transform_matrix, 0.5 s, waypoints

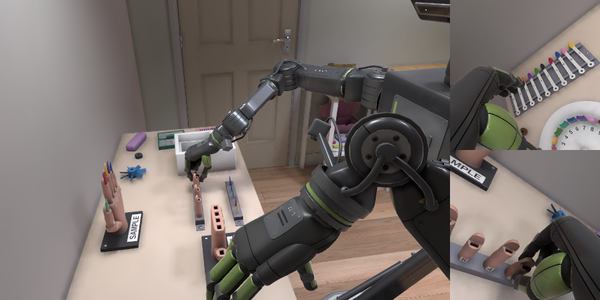R 563 -299 55, 12 0 -99, 98 -17 12, 6, tips 15 31 124, 16 60 125, 6 44 72, -10 40 64, -21 39 58. L 495 297 270, 0 0 -100, -100 0 0, 96, tips 15 12 123, 21 -106 124, 4 -106 125, -13 -107 122, -28 -104 102. Base. Camera 569 554 609, -10 -87 -47, -99 13 -3
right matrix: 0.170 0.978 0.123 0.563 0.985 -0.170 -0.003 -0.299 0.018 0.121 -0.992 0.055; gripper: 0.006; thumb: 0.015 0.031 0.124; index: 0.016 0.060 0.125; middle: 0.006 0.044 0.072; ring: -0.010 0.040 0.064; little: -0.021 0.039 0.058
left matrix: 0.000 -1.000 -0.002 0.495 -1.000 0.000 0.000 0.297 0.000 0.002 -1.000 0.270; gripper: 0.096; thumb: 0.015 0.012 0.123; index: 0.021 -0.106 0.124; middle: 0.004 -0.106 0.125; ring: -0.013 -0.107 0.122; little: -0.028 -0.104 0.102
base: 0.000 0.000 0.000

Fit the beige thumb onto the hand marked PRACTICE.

right matrix: 0.170 0.978 0.122 0.563 0.985 -0.170 -0.003 -0.299 0.018 0.121 -0.992 0.087; gripper: 0.000; thumb: 0.016 0.042 0.121; index: 0.017 0.048 0.121; middle: 0.006 0.044 0.067; ring: -0.010 0.040 0.060; little: -0.021 0.040 0.054
left matrix: 0.000 -1.000 0.000 0.495 -1.000 0.000 0.000 0.297 0.000 0.000 -1.000 0.270
